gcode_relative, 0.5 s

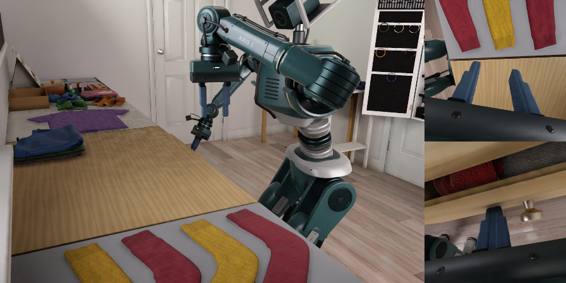R 320 -482 748, 47 23 -85, 27 -96 -11, 0. L 359 327 1125, -1 2 -100, 100 0 -1, 41. Base. Camera 519 1219 1337, -16 -94 -30, -99 17 1

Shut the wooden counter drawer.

T1 G91 G1 X8.0 Y2.5 Z0.0
